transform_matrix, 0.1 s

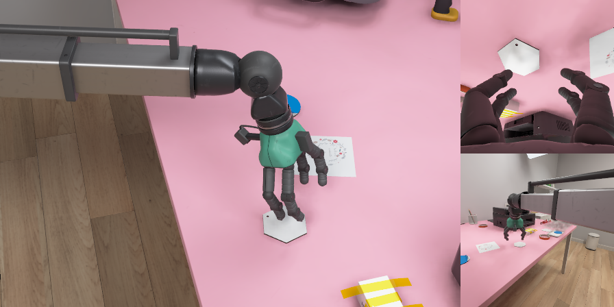R 861 371 53, 37 1 -93, -1 100 0, 78, tips 18 -48 147, 18 46 147, -18 46 147, -18 -46 147. Camera 1175 -428 976, -36 62 -70, 86 50 1
matrix: -0.928 -0.012 0.372 0.861 -0.010 1.000 0.007 0.371 -0.372 0.003 -0.928 0.053; gripper: 0.078; thumb: 0.018 -0.048 0.147; index: 0.018 0.046 0.147; middle: -0.018 0.046 0.147; ring: -0.018 -0.046 0.147

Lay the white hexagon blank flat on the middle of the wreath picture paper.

matrix: -0.928 -0.014 0.373 0.862 -0.013 1.000 0.006 0.343 -0.373 0.001 -0.928 0.053; gripper: 0.092; thumb: 0.018 -0.054 0.147; index: 0.018 0.054 0.146; middle: -0.018 0.054 0.146; ring: -0.018 -0.054 0.146
